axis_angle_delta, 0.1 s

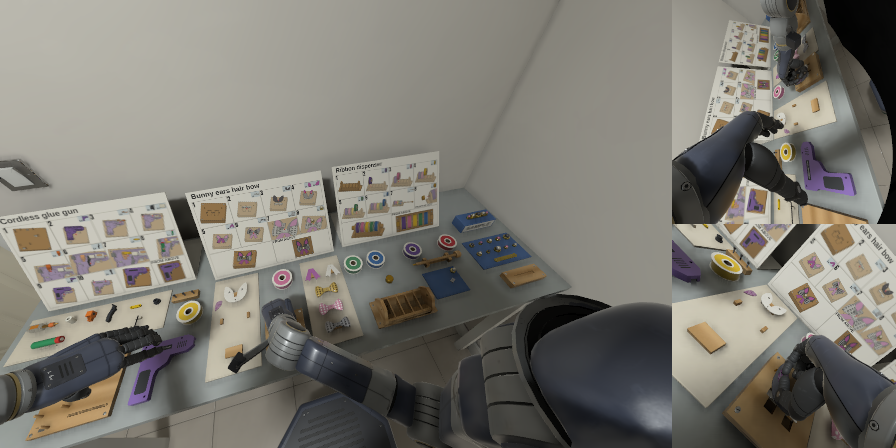R 376 81 23, 7 2 -100, 97 25 7, 0, tips 17 38 105, 19 55 107, 6 43 74, -10 40 66, -21 39 59. L 309 353 179, 27 17 -95, -43 90 4, 96, tips 15 12 123, 21 -106 124, 4 -106 125, -13 -107 122, -28 -104 102. Base. Camera 107 -20 689, 66 -18 -72, -26 -96 0

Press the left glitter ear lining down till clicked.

right position: -0.2 -0.1 -1.4; rotation: -0.70 0.71 0.02 0.7; thumb: 0.0 -0.1 0.2; index: -0.1 0.1 0.1; middle: 0.0 0.0 0.0; ring: 0.0 0.0 0.0; little: 0.0 0.0 -0.1
left position: 0.0 0.0 0.0; thumb: 0.0 0.0 0.0
